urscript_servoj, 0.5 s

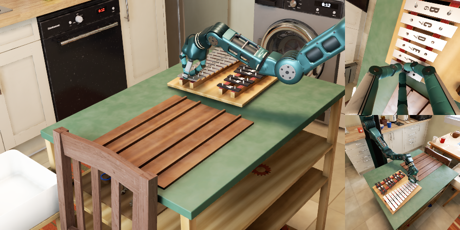R joints -38 40 73 -21 -53 -159, 624 358 69, 38 12 -92, -86 -31 -40, 12, tips 0 -11 151, 11 6 152, -17 10 152. Torso joints 623. Base. Camera -891 1003 802, 82 -31 -48, -38 -92 -5
servoj([-0.6596, 0.7036, 1.2794, -0.3614, -0.9314, -2.7818])
rq_move(234)
set_thumb([0.000, -0.011, 0.151])
set_index([0.011, 0.006, 0.152])
set_middle([-0.017, 0.010, 0.152])
set_torso([0.623])
set_base([0.000, 0.000, 0.0000])

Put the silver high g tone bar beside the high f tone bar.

servoj([-0.6594, 0.7049, 1.2805, -0.3610, -0.9340, -2.7833])
rq_move(202)
set_thumb([0.000, -0.023, 0.152])
set_index([0.020, 0.011, 0.153])
set_middle([-0.021, 0.012, 0.152])
set_base([0.000, 0.000, 0.0001])
